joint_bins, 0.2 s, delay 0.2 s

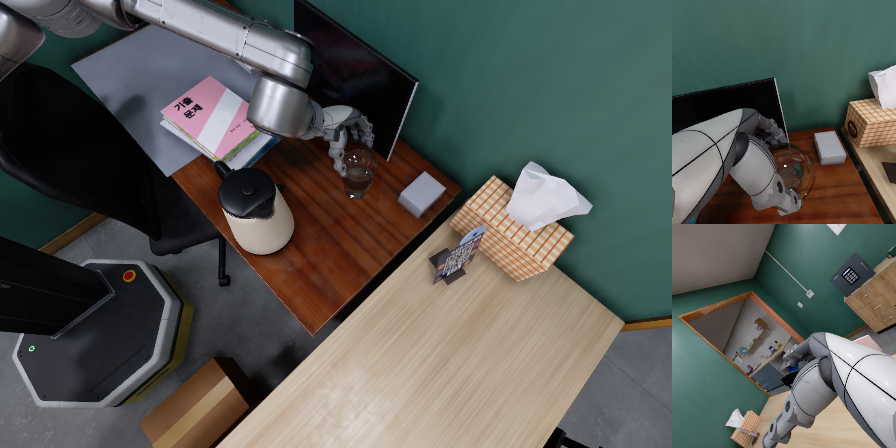R joints 41 30 -14 89 -86 41 -141, 680 -32 376, -8 100 -5, 99 9 11, 104, tips 9 -10 133, 25 112 135, 7 113 135, -11 113 131. L joints 28 110 -54 69 -102 51 -78, 443 876 223, 37 11 -92, 28 -96 0, 76, tips 11 -5 134, 25 -93 135, 7 -100 136, -11 -100 131. Torso joints 631. Camera 696 566 780, -28 28 -92, 69 72 1

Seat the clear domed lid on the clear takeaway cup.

128 128 128 128 128 128 128 255 128 128 128 128 128 128 128 128 128 128 128 128 124 127 125 124 131 121 127 149 128 128 128 128 128 128 128 128 128 128 128 128 128
